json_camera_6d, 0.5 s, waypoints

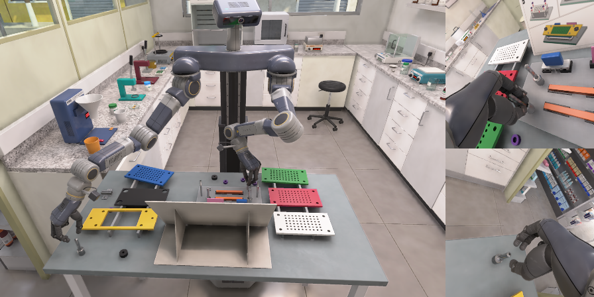R -529 301 968, 2 85 52, -67 40 -63, 26, tips 15 27 124, 24 67 125, 6 68 125, -10 41 66, -21 39 60. L 117 149 1243, 5 90 44, -61 -32 72, 0, tips 14 -40 124, 25 -54 126, 6 -52 124, -10 -43 56, -22 -42 51. Base. Camera 854, -2 -85 -52
{"right": {"position": [-0.529, 0.301, 0.968], "rotation": [0.744, 0.336, -0.577, -0.667, 0.400, -0.628], "gripper": 0.026, "thumb": [0.015, 0.027, 0.124], "index": [0.024, 0.067, 0.125], "middle": [0.006, 0.068, 0.125], "ring": [-0.010, 0.041, 0.066], "little": [-0.021, 0.039, 0.060]}, "left": {"position": [0.117, 0.149, 1.243], "rotation": [-0.787, 0.306, -0.535, -0.615, -0.321, 0.720], "gripper": 0.000, "thumb": [0.014, -0.040, 0.124], "index": [0.025, -0.054, 0.126], "middle": [0.006, -0.052, 0.124], "ring": [-0.010, -0.043, 0.056], "little": [-0.022, -0.042, 0.051]}, "base": [0.000, 0.000, 0.000]}

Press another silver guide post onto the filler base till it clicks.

{"right": {"position": [-0.528, 0.301, 0.968], "rotation": [0.744, 0.336, -0.577, -0.667, 0.400, -0.628], "gripper": 0.026, "thumb": [0.015, 0.027, 0.124], "index": [0.023, 0.067, 0.125], "middle": [0.006, 0.068, 0.125], "ring": [-0.010, 0.041, 0.066], "little": [-0.021, 0.039, 0.060]}, "left": {"position": [0.119, 0.155, 1.247], "rotation": [-0.788, 0.298, -0.539, -0.613, -0.291, 0.735], "gripper": 0.000, "thumb": [0.016, -0.052, 0.119], "index": [0.022, -0.045, 0.123], "middle": [0.006, -0.048, 0.122], "ring": [-0.010, -0.043, 0.055], "little": [-0.021, -0.041, 0.051]}, "base": [0.000, 0.000, 0.000]}
